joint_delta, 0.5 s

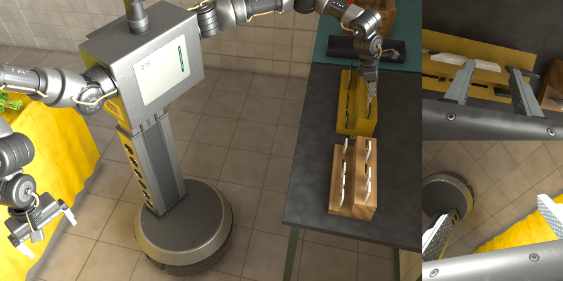R joints 0 138 -24 119 -45 31 121, 318 -567 346, 0 0 -100, 0 -100 0, 110. L joints 102 57 -118 65 -62 4 127, 601 618 186, 26 13 -96, 46 -89 1, 45. Torso joints 836. Base. Camera 965 -564 1154, -51 45 -74, 72 69 -8

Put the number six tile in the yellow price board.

R501500500500500500500500 L484426532601480426660504 B500500500
